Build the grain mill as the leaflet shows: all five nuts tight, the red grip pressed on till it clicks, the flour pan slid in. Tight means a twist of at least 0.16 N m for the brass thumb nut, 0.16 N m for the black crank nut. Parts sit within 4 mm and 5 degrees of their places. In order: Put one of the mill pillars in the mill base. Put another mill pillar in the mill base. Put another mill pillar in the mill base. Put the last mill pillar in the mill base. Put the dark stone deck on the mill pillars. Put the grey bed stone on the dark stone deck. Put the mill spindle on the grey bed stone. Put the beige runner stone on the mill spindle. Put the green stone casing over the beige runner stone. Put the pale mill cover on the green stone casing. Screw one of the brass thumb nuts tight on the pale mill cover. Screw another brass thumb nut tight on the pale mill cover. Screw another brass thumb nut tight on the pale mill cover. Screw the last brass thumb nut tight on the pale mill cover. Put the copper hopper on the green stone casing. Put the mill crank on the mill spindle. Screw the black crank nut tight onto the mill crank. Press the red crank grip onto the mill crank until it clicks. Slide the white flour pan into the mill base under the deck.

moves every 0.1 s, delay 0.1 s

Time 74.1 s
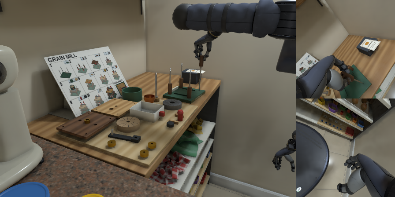C521 R694704498524593471440537571060t515509625i521584626m504585625r488585622l472587609e716576472 L572549537498600503565504424012t514468624i523443625m507438625r489457556l478458551e533497458

L500509500
L500507500
L500504500
L500502500t501490497i500501500
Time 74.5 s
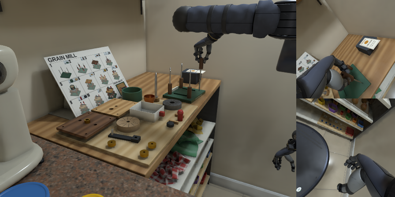C521 R694704498524593471440537571060t515509625i521584626m504585625r488585622l472587609e716576472 L572553537498600503565504424012t514468624i523443625m507438625r489457556l478458551e533499458

hold
hold
L500506500
L500513500
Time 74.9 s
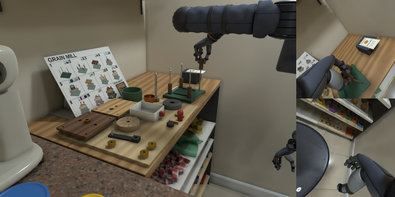C521 R694704498524593471440537571060t515509625i521584626m504585625r488585622l472587609e716576472 L572553537498600503565504424012t515468624i524443625m507438625r489457556l478458551e533500458

L500520499501500498500e498511497
L499525499503500495500e495515492
L498527499507500492500e491520485
L498526498510500489500e488523478
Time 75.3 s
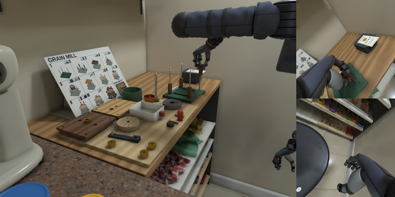C521 R694704498524593471440537571060t515509625i521584626m504585625r488585622l472587609e716576472 L572563537502600506565503424012t515468624i524443625m507438625r489457556l478458551e532504457

L498526497511500487500t500492498m499508497
L498526498511500488500t500490497m499509496
L499528498508500491500
L499529499505500494500
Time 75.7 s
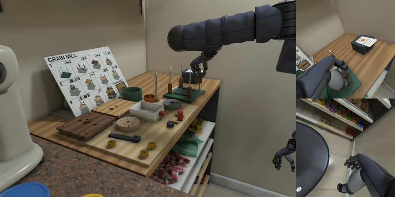C521 R694704498524593471440537571060t515509625i521584626m504585625r488585622l472587609e716577472 L572573537518596520566503425012t515468624i524443625m506438625r489457556l478458551e528515447

L500525500503500496500
L500518500
L500511500t501489497e501504500
L501508499e501500502
